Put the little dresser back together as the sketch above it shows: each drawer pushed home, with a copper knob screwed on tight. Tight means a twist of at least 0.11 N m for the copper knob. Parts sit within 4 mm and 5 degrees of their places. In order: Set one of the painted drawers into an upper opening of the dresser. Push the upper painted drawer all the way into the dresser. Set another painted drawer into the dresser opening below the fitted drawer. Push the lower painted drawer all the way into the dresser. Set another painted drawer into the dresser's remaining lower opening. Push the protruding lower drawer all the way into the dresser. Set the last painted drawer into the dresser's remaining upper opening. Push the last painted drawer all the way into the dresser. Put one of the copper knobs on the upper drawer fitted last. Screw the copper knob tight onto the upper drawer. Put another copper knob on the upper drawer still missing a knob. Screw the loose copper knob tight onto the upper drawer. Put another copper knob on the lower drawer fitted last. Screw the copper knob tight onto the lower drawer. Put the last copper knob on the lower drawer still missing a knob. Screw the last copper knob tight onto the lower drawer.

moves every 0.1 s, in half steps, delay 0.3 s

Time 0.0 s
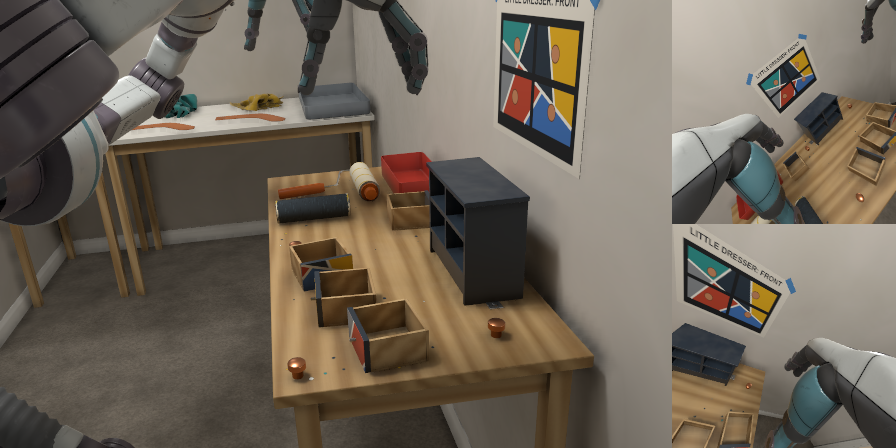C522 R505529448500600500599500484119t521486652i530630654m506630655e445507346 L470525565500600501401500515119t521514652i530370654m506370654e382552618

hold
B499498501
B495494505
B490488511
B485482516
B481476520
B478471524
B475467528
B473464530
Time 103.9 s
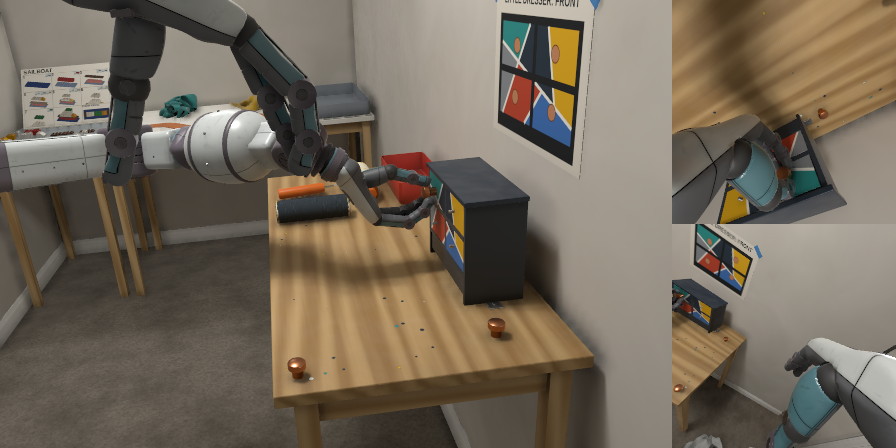C522 R472529364500600500599500511119t521486652i530630654m506630655e402529269 L533595516599499511498400504016t523460652i533425653m509423654e380576560

L502504494598498511500
L503504495605498511500
L502506494610498514500e544480462
L501506496613496514500
L502506497611498513500
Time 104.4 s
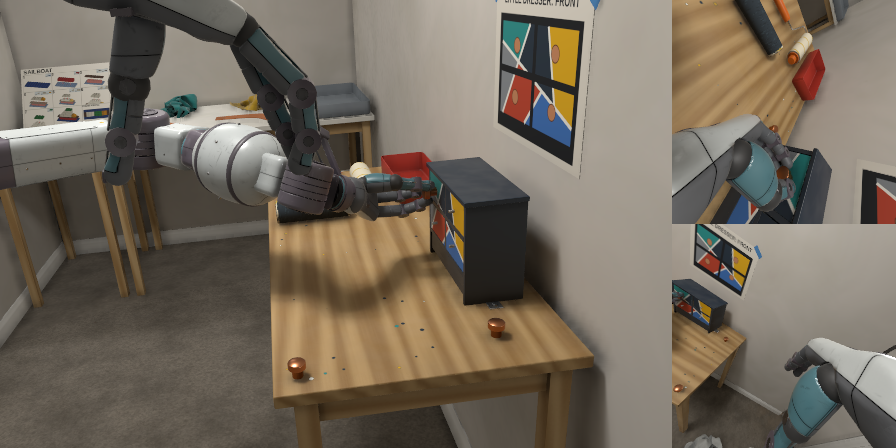C522 R472528364500600500599500511119t521486652i530630654m506630655e402529269 L533594515599499510507435424016t523460652i533425653m509423654e392568552

L502506497608498513500e527480473
L501506498576498509500t499473490
L501506498534500503500
Lt499474490i499510497m499514494
hold
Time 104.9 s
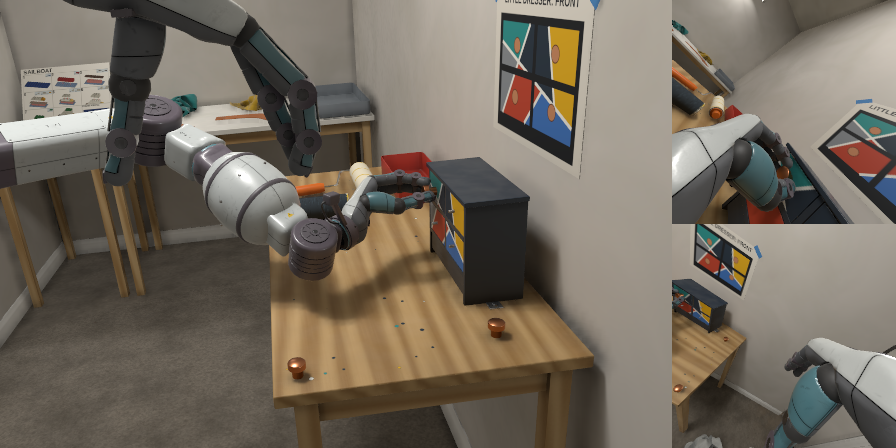C522 R472528364500600500599500511119t521486652i530630654m506630655e402529269 L533595515599500511511528404016t523460652i533425653m509423654e401562545

Lt499477492i498509497m499512495
Lt499490497i499504499m500505498
L501504498497500501500t500501500i499500500m501500500
L500504500493500500500i500499500
L500504500486500500500t500501500m500499500
L501504498457500496500i500499500
L501502498422500492500t500502500i500498500m499498500
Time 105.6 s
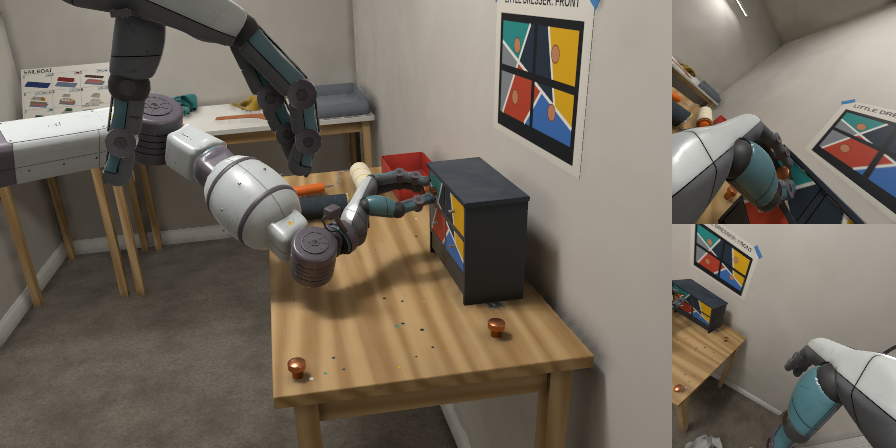C522 R472528364500600500599500511119t521486652i530630654m506630655e402529269 L533595515599499511511533406018t523462652i534424654m509422654e401562544

L500500500399500489500t500503500i500498500m500498500e481518518
L498500499395500489500i499498499m500498499
L498498499397500490500t500501500
L500500500397500490500
L501496503398500488500e462514533
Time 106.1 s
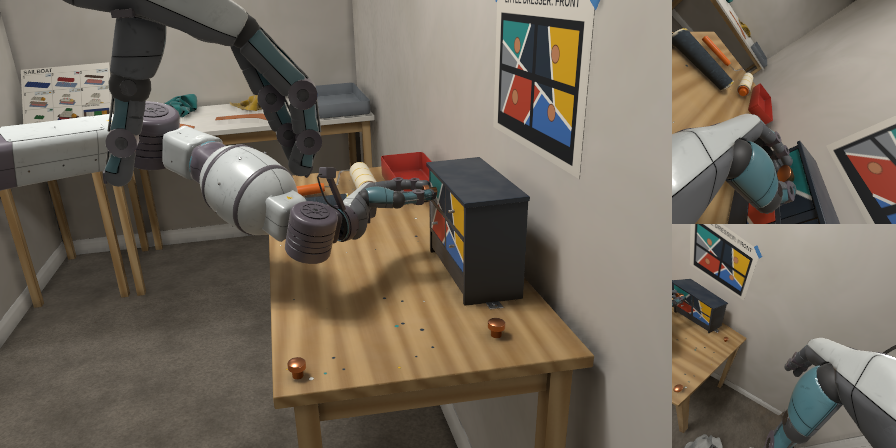C522 R472529364500600500599500511119t521486652i530630654m506630655e402529269 L533595515599499511511475404024t523464652i534420654m509419654e399565547

L499498502398502488500m500500501
L499498502398502488500t499501500i501499501m500499501
L499498502396502487500
L501498503396502487500i501498501e445522536
L499500504398504488500t499501501
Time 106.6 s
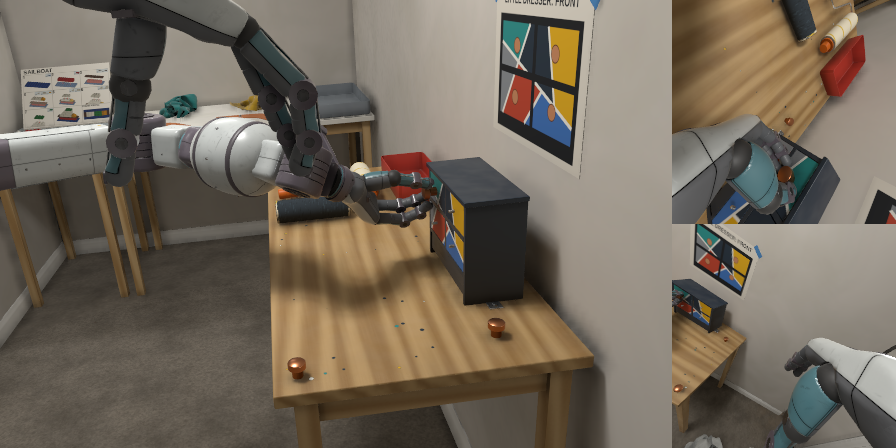C522 R472529364500600501599500511119t521486652i530630654m506630655e402529269 L533595515599499513504407464026t523465652i533420653m509418654e390570554

L499500504399504487500
L501504503399504487500
L501504503405504488500
L499502504415502487500
L499502502422502487500
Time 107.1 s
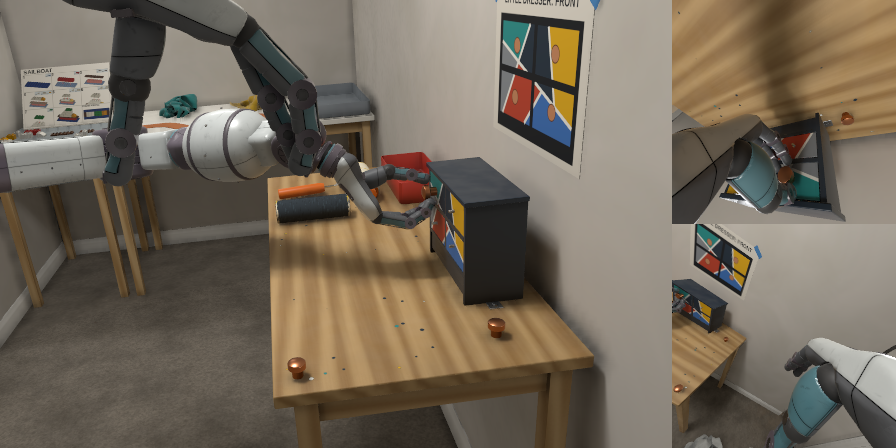C522 R472529364500600501599500511119t521486652i530630654m506630655e402529269 L533595515599500513493416553028t521467653i534418654m509418654e377578562

L500504500427502488500
L502506501430502490500
L503508499433500490500
L501506498431500488500e492634440
L501506496428500489500
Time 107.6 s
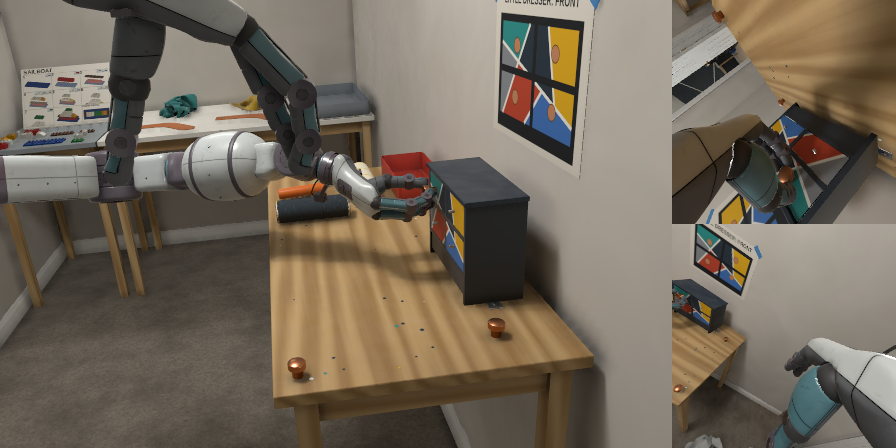C522 R472528364500600501599500511119t521486652i530630654m506630655e402529269 L533595516599501512488476596028t521467653i534418654m509418654e368591564

L500506500442500491500
L500508500469498492500
L501504498492498495500
hold
hold
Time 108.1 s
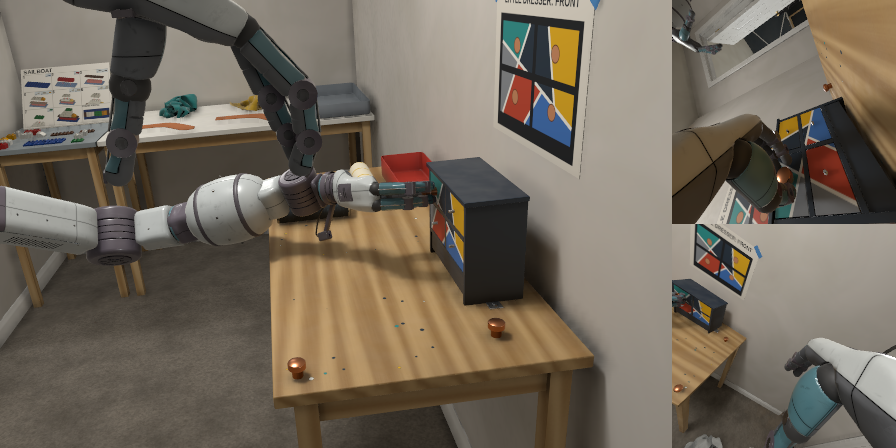C522 R472529364500600500599500511119t521486652i530630654m506630655e402529269 L533595516599502511489533594028t521467653i534418654m509418654e367621550

hold
L500502500t500498500m500501500
Lt500494500i500504500m500505500
Le501506496
L500500500502500501500t500495500m500505500
L501500498503500499500t500500499i500504501m501500500
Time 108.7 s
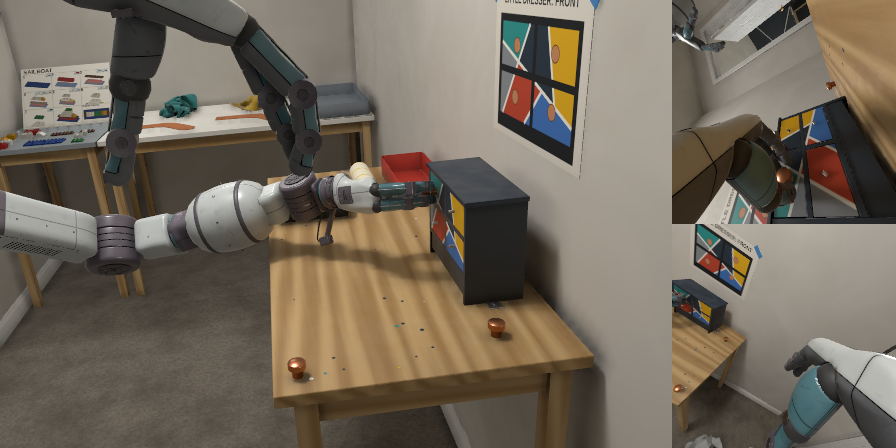C522 R472529364500600500599500511119t521486652i530630654m506630655e402529269 L533596516599500512488535593028t521466653i534418654m509418654e367625546

L501500498507500500500
L501500498522500503500t500493498i499501499m500503498
L502498501539500506500t502480495i498505497m499509497
L500496500555500507500t503469490i498510495m498514494
L501496498568502509500i498511496m499514494
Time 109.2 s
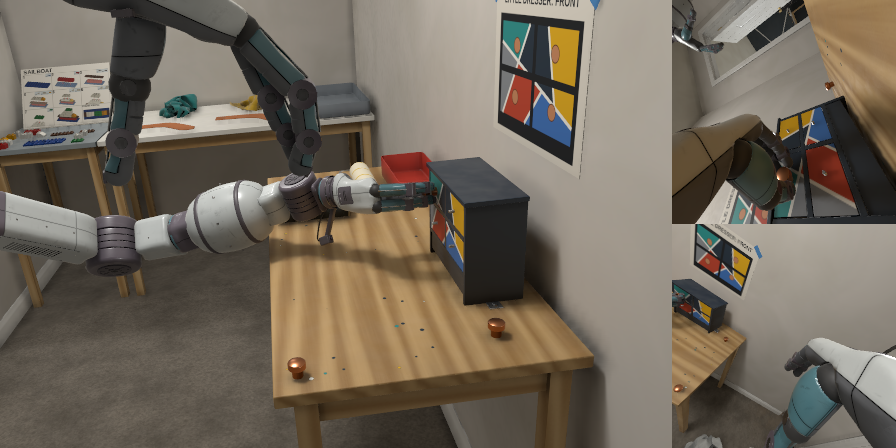C522 R472529364500600500599500511119t521486652i530630654m506630655e402529269 L533596516599500512488532594021t521463653i534423655m510421655e367625546

L501498498574502510500t501475491i499509497m499513495
L501498498576502512500t501472490i499510497m500514495
L501498496578500513500t501469488i499512496m499515494
L502498494582500513500t501470489
L502500494596500515500t500471489i498510497m499514494
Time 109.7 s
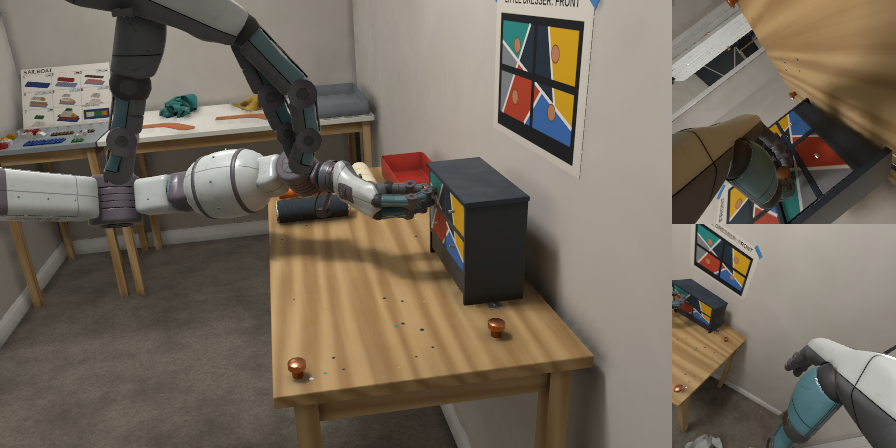C522 R472528365500600500599500511119t521486652i530630654m506630655e402529269 L533595516599499512488482598016t523460653i533425653m509422654e368600561

L503500495606500517500t500473490i498508497m500513494
L504500493612498516500t500475491i498507498m500512495e556448477
L504500493612498516500t499476492i498506498
L503502492612498516500t499477492i499506498m499511495
L503502492609498516500t499478492e560462463
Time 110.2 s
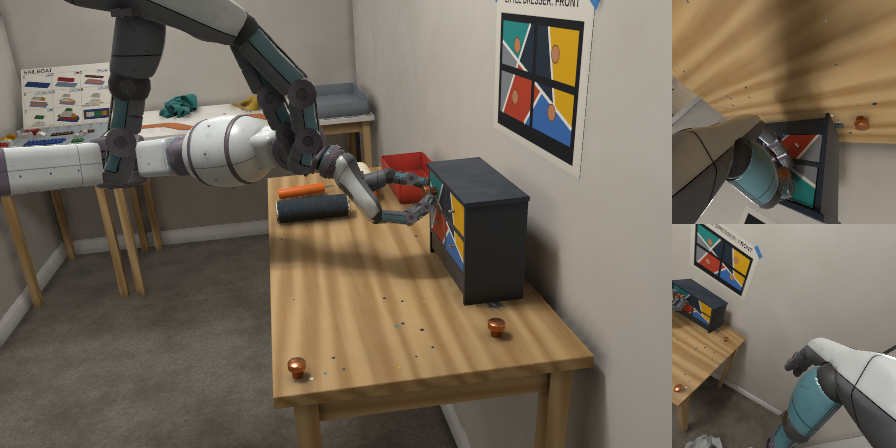C522 R472528364500600500599500511119t521486652i530630654m506630655e402529269 L533595516599499511493416554015t523460653i534426653m509423654e375581563

L504504493601498513500t498478493i499506498m500511496e555462464
L504504493595498512500e550470463
L503506495597498513500e550478461
L503506495604498513500
L503508495609498512500
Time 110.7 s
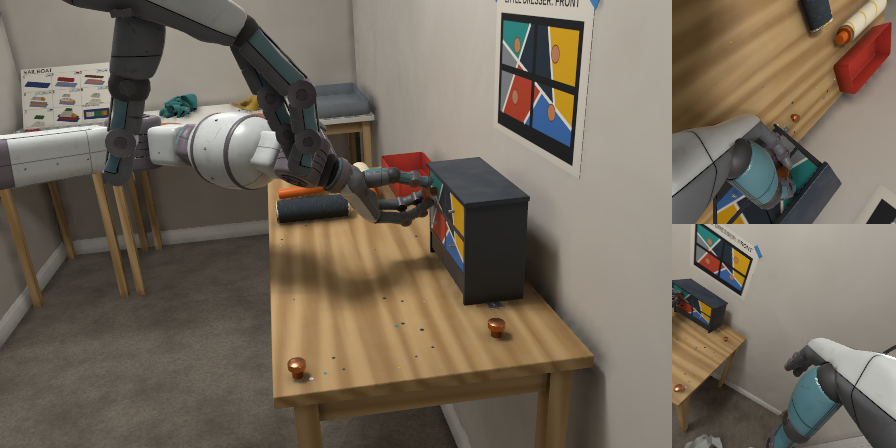C522 R472529364500600500599500511119t521486652i530630654m506630655e402529269 L533594516599499511503408460015t523460653i534425653m508423654e388570556

L503508495611498513500t498480493i499505498m499511495
L502508497613498514500e537480465
L504508498611498513500i499505499e527476473
L503508499580498509500t497479493e520484480
L503506499536498504500t498477492i499507498m500512495
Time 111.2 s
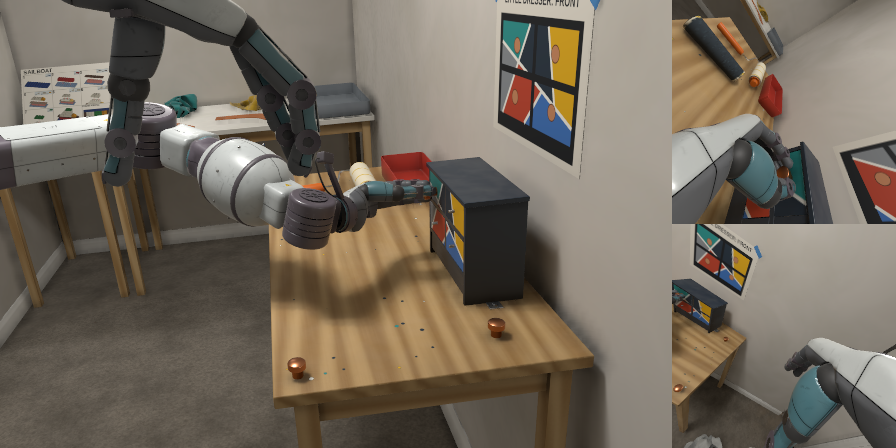C522 R472528364500600500599500511119t521486652i530630654m506630655e402529269 L533594515599499511510478403016t523460653i534425653m509422655e398565548

L502506501509500501500t498478492
hold
Lt498479493i499506498
Lt498481494m500511496
Lt499491497i499502499m500505498
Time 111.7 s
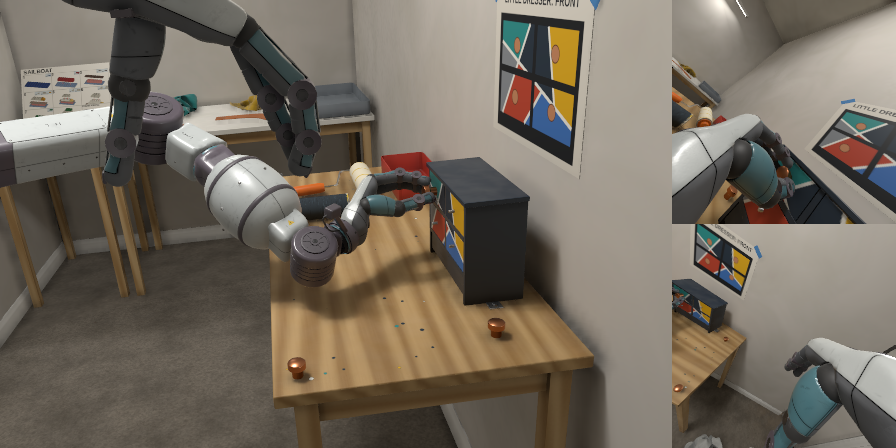C522 R472528364500600500599500511119t521486652i530630654m506630655e402529269 L533595514599499511511534407015t522459653i534425654m508422654e402561544

L503506499497498501500t500501500i499500500m499500500
L502506501493498500500i500499500m500499500
L502506501486500500500
L503504499459500497500t499500500i500499500m500499500
L501504498424500491500t499501500i500498500m500498500
L500502500402500489500t500504500i500496500m500496500e481518518
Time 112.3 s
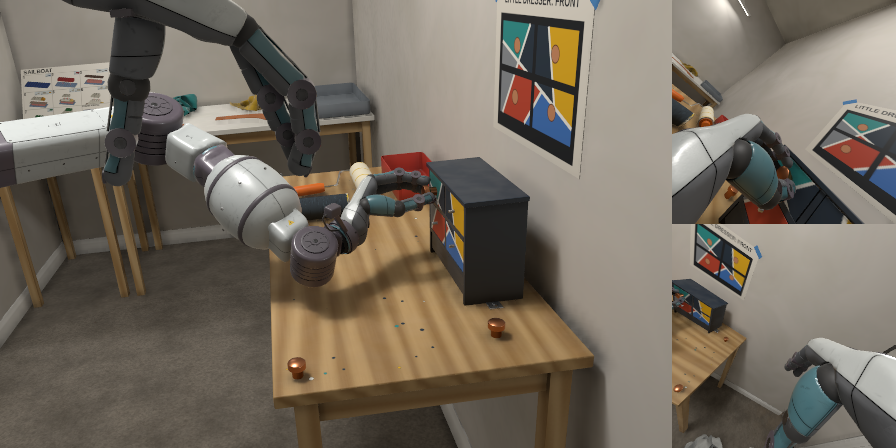C522 R472528364500600500599500511119t521486652i530630654m506630655e402529269 L533595515599499512511531406019t523462653i534424654m508420655e402561544

L500502500398500488500i500496500
L498496499398500488500m500499500
L498498499397502490500t500502500
L500496500395502489500
L499498502398502488500t499501500e454516537
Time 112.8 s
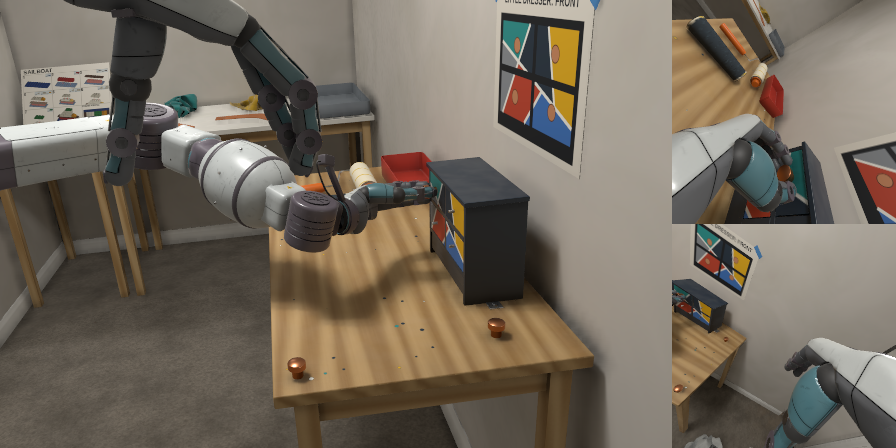C522 R472529364500600500599500511119t521486652i530630654m506630655e402529269 L533595515599499512511459409027t522465653i534419654m509416655e398566548

L499500502398502488500
L501498503398502488500i499500501
L501500503398502488500m501500500
L501500503398504488500e445526533
L499502502396504487500
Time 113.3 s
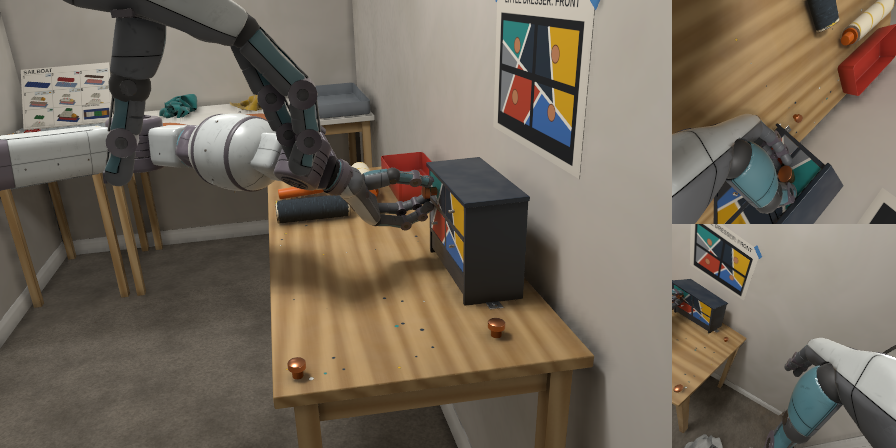C522 R472529364500600501599500511119t521486652i530630654m506630655e402529269 L533595515599499513502402480028t522466653i534418654m508417655e387571556

L499500504397504485500
L499504502403502487500
L501502503414502489500
L502504501421502489500
L501504503427502488500
